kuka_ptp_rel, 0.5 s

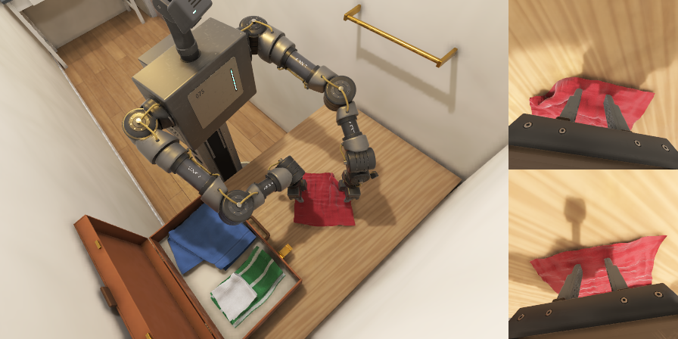R joints 66 2 -97 87 -69 -35 135, 464 32 817, 21 14 -97, -56 83 0, 41. L joints 78 6 -111 48 -65 8 -2, 611 146 822, -4 -3 -100, 67 -74 0, 41. Torso joints 810. Base. Camera 749 -359 1927, -41 28 -87, 74 66 -14

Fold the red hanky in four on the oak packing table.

R: PTP_REL {A1 -1.00, A2 -0.42, A3 -0.37, A4 -1.11, A5 0.94, A6 -0.71, A7 -0.43}
L: PTP_REL {A1 -0.97, A2 -0.35, A3 -0.37, A4 -1.06, A5 0.80, A6 -0.06, A7 -0.45}
